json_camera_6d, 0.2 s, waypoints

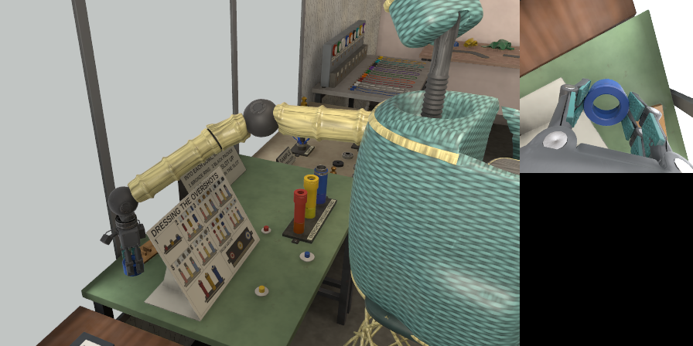R -403 286 1544, 0 88 48, -40 -44 80, 62. Base. Camera 1064, 0 -88 -47
{"arm": {"position": [-0.403, 0.286, 1.544], "rotation": [-0.917, 0.189, -0.351, -0.399, -0.442, 0.803], "gripper": 0.062}, "base": [0.000, 0.000, 0.000]}

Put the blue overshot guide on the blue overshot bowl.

{"arm": {"position": [-0.387, 0.233, 1.552], "rotation": [-0.891, 0.221, -0.397, -0.454, -0.425, 0.783], "gripper": 0.052}, "base": [0.000, 0.000, 0.000]}
